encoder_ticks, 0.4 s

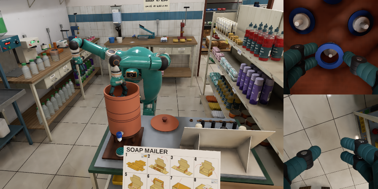R joints 91 114 -63 125 117 -96 -54, 291 -394 1110, 0 0 -100, 2 100 0, 28, tips 0 -23 145, 12 22 146, -12 22 147. L joints 107 41 -71 68 -79 101 20, 542 97 1106, 1 -1 -100, 86 -52 1, 35, tips 0 26 145, 12 -26 147, -12 -27 146. Torso joints 479. Base. Camera 1433 622 1666, -81 -34 -47, -36 93 -4
3084,3348,1332,3467,3378,955,1433,28,0,-23,145,12,22,146,-12,22,147,3269,2520,1244,2827,1145,3193,2280,35,0,26,145,12,-26,147,-12,-27,146,479,0,0,2048

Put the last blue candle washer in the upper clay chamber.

3084,3348,1332,3467,3378,955,1433,28,0,-23,145,12,22,146,-12,22,147,3264,2519,1242,2831,1142,3187,2283,21,0,20,144,12,-24,146,-12,-21,145,479,0,0,2048
